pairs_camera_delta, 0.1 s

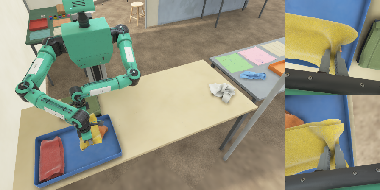R -306 270 1018, 4 73 68, 36 62 -69, 11. L -372 150 1135, 5 76 65, -36 -59 72, 12. Base. Camera 1870, -2 -70 -72

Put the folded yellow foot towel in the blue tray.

R: position x=+0 y=+0 z=+0 rotation rx=-0.2 ry=+0.0 rz=-0.2 grip=-5 | L: position x=+0 y=+0 z=+0 rotation rx=+0.0 ry=-0.1 rz=-0.1 grip=-5 | base forward=+1 left=-44 turn_left=+0.0
